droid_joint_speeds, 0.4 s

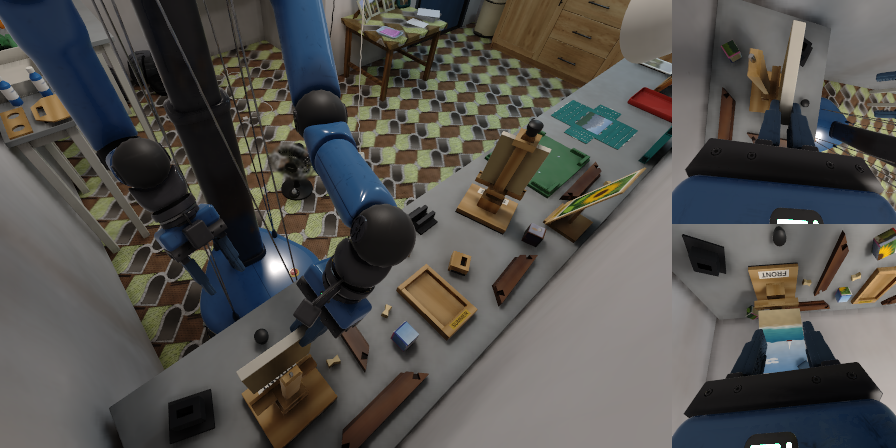R joints -9 -6 133 4 -92 -6, 474 -139 1106, 56 15 -82, -28 96 -1, 52. L joints -17 46 60 29 -99 120, 642 -66 1121, -7 -48 -87, -99 -9 13, 15. Torso joints 828. Base. Camera 821 -141 1639, -51 35 -79, 53 85 3

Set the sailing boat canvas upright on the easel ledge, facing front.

[0.01, 0.00, -0.01, 0.01, 0.00, -0.01, 0.45, 0.01, 0.11, -0.27, 0.00, 0.14, 0.00, 0.91, 0.000, 0.000, 0.000, 0.000]
